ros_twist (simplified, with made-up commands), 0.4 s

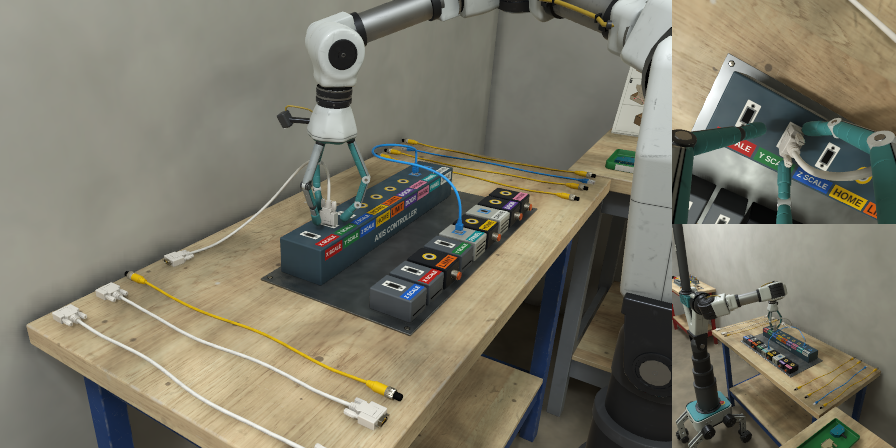R 570 -107 99, 7 0 -100, -2 -100 0, 45, tips 0 -29 200, 25 15 199, -25 15 199. Base. Camera -15 709 532, 52 -75 -41, -82 -57 0

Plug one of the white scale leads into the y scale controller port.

twist: {linear: {x: 0.002, y: -0.001, z: 0.017}, angular: {x: 0.01, y: 0.03, z: 0.00}}
gripper: {position: 0.044}
thumb: {thumb_x: 0.000, thumb_y: 0.000, thumb_z: 0.000}
index: {index_x: -0.001, index_y: -0.003, index_z: 0.000}
middle: {middle_x: 0.000, middle_y: 0.000, middle_z: 0.000}
cmd_vel: {linear: {x: 0.000, y: 0.000}, angular: {z: 0.000}}
